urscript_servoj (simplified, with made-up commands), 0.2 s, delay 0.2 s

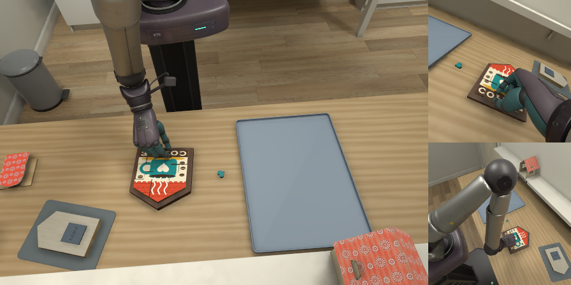R joints 11 65 -17 132 -34 -64 33, 384 -67 42, 9 29 -95, 98 -21 3, 4, tips 15 33 124, 16 61 126, 6 44 75, -10 40 66, -21 39 60. Torso joints 813. Base. Camera 856 9 750, -55 7 -83, 19 98 -4
servoj([0.1961, 1.1387, -0.3028, 2.3055, -0.5871, -1.1195, 0.5784])
rq_move(244)
set_thumb([0.015, 0.033, 0.124])
set_index([0.016, 0.061, 0.126])
set_middle([0.006, 0.044, 0.075])
set_ring([-0.010, 0.040, 0.066])
set_little([-0.021, 0.039, 0.060])
set_torso([0.813])
set_base([0.000, 0.000, 0.0000])

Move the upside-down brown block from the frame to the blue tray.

servoj([0.1972, 1.1530, -0.2988, 2.2983, -0.5804, -1.1251, 0.5738])
rq_move(243)
set_thumb([0.014, 0.033, 0.124])
set_base([0.000, 0.000, -0.0001])
